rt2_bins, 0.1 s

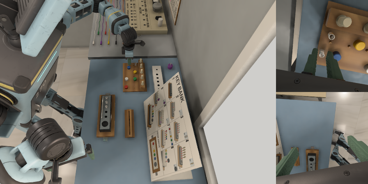R 394 -331 305, 0 -1 -100, -87 -50 0, 110. L 417 380 35, 0 0 -100, 24 -97 0, 20. Base. Camera 609 -436 920, -9 55 -83, 98 19 2

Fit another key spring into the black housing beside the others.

0 128 128 128 128 128 128 0 128 128 127 128 128 128 208 128 128 128
